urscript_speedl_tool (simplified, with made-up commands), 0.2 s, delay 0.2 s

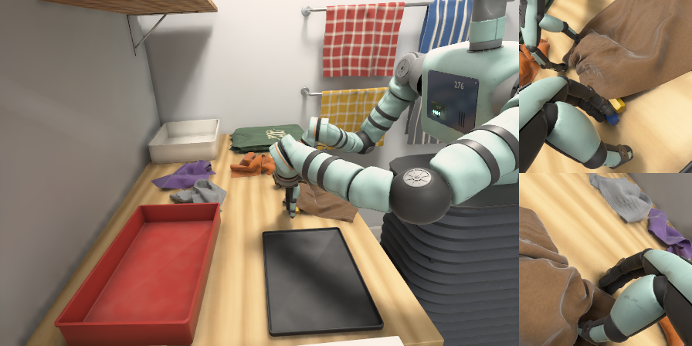R 75 465 890, 0 100 -5, -100 0 -2, 46, tips 12 10 105, 18 69 105, 4 69 105. L 67 447 701, -2 99 -17, -5 -17 -98, 40, tips 13 -13 105, 18 -65 105, 3 -68 106. Base. Camera 1258, -2 43 90, 100 5 0

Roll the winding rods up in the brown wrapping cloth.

right: speedl(in_tool([0.000, 0.000, 0.000, 0.00, 0.00, 0.00]), a=5)
right: rq_move(109)
right: set_thumb([0.000, 0.000, 0.000])
right: set_index([0.000, 0.000, 0.000])
right: set_middle([-0.001, -0.006, -0.001])
left: speedl(in_tool([-0.003, 0.000, -0.002, 0.00, 0.00, 0.00]), a=5)
left: rq_move(120)
left: set_thumb([0.000, 0.000, 0.000])
left: set_index([0.000, 0.000, 0.000])
left: set_middle([0.003, 0.007, 0.001])
set_base([0.000, 0.000, 0.00])
